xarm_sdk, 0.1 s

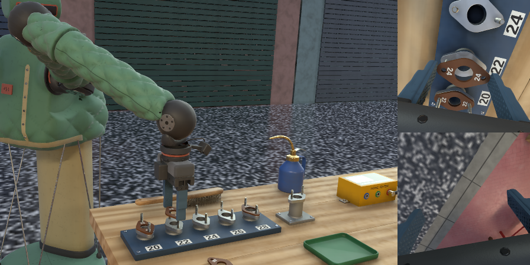R 538 75 332, 0 0 -100, 0 100 0, 110. L 638 892 73, -1 0 -100, 71 71 0, 69. Camera 1470 1233 454, -92 -32 -22, -34 94 4
right.set_servo_cartesian([538.0, 74.6, 332.3, -179.9, -0.1, 180.0])
right.set_gripper_position(850)
left.set_servo_cartesian([638.3, 892.0, 72.6, -179.8, -0.2, 135.0])
left.set_gripper_position(530)

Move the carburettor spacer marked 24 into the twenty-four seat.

right.set_servo_cartesian([537.9, 74.7, 332.4, -179.9, 0.0, 180.0])
left.set_servo_cartesian([628.6, 901.4, 88.9, -179.8, -0.2, 135.0])
left.set_gripper_position(445)
